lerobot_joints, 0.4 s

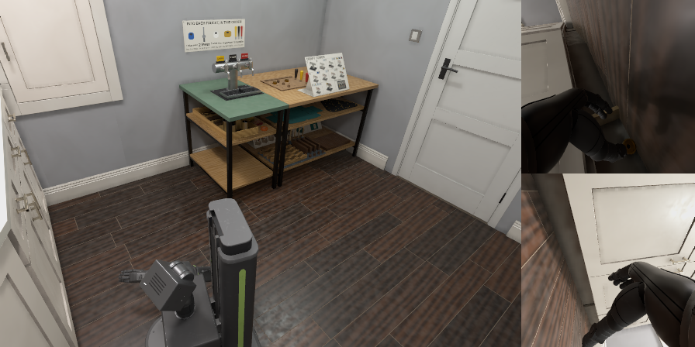R joints -56 16 40 130 -2 -12 3, 278 -506 189, 45 -65 -61, 87 16 47, 81, tips 13 -10 103, 18 89 104, 3 90 105, -10 90 102, -24 88 86. L joints 26 79 -82 100 -95 -25 93, 435 377 62, 79 27 -55, -31 95 1, 50, tips 13 -8 104, 20 -71 105, 5 -71 105, -8 -34 55, -18 -33 50. Torso joints 21. Base. Camera 69 641 1515, -32 -77 -55, -93 35 5
{"right_j1.pos": -55.7, "right_j2.pos": 15.6, "right_j3.pos": 40.2, "right_j4.pos": 130.0, "right_j5.pos": -2.2, "right_j6.pos": -11.5, "right_j7.pos": 2.9, "right_grip.pos": 100, "right_thumb_x.pos": 12.7, "right_thumb_y.pos": -10.4, "right_thumb_z.pos": 103.3, "right_index_x.pos": 17.7, "right_index_y.pos": 89.0, "right_index_z.pos": 104.2, "right_middle_x.pos": 3.4, "right_middle_y.pos": 89.7, "right_middle_z.pos": 105.3, "right_ring_x.pos": -10.5, "right_ring_y.pos": 90.0, "right_ring_z.pos": 102.2, "right_little_x.pos": -23.6, "right_little_y.pos": 87.9, "right_little_z.pos": 85.7, "left_j1.pos": 26.2, "left_j2.pos": 78.5, "left_j3.pos": -82.1, "left_j4.pos": 100.5, "left_j5.pos": -94.9, "left_j6.pos": -25.1, "left_j7.pos": 93.0, "left_grip.pos": 62, "left_thumb_x.pos": 12.7, "left_thumb_y.pos": -8.0, "left_thumb_z.pos": 104.2, "left_index_x.pos": 19.8, "left_index_y.pos": -70.7, "left_index_z.pos": 105.1, "left_middle_x.pos": 5.3, "left_middle_y.pos": -70.6, "left_middle_z.pos": 105.1, "left_ring_x.pos": -8.0, "left_ring_y.pos": -34.2, "left_ring_z.pos": 55.3, "left_little_x.pos": -18.0, "left_little_y.pos": -33.0, "left_little_z.pos": 49.8, "t1.pos": 21.3, "forward.pos": 0.0, "left.pos": 0.0, "turn_left.pos": 0.0}

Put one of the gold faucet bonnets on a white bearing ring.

{"right_j1.pos": -55.7, "right_j2.pos": 15.6, "right_j3.pos": 40.2, "right_j4.pos": 130.0, "right_j5.pos": -2.2, "right_j6.pos": -11.5, "right_j7.pos": 2.9, "right_grip.pos": 100, "right_thumb_x.pos": 12.5, "right_thumb_y.pos": -10.3, "right_thumb_z.pos": 103.3, "right_index_x.pos": 17.8, "right_index_y.pos": 89.0, "right_index_z.pos": 104.3, "right_middle_x.pos": 3.3, "right_middle_y.pos": 89.6, "right_middle_z.pos": 105.3, "right_ring_x.pos": -10.6, "right_ring_y.pos": 89.9, "right_ring_z.pos": 102.2, "right_little_x.pos": -23.7, "right_little_y.pos": 87.8, "right_little_z.pos": 85.8, "left_j1.pos": 36.4, "left_j2.pos": 71.5, "left_j3.pos": -89.1, "left_j4.pos": 82.4, "left_j5.pos": -126.9, "left_j6.pos": -26.4, "left_j7.pos": 123.5, "left_grip.pos": 63, "left_thumb_x.pos": 12.7, "left_thumb_y.pos": -7.8, "left_thumb_z.pos": 104.2, "left_index_x.pos": 19.8, "left_index_y.pos": -71.0, "left_index_z.pos": 105.1, "left_middle_x.pos": 5.2, "left_middle_y.pos": -70.8, "left_middle_z.pos": 105.1, "left_ring_x.pos": -8.0, "left_ring_y.pos": -34.2, "left_ring_z.pos": 55.3, "left_little_x.pos": -17.5, "left_little_y.pos": -32.9, "left_little_z.pos": 49.5, "t1.pos": 21.3, "forward.pos": 0.0, "left.pos": 0.0, "turn_left.pos": 0.0}
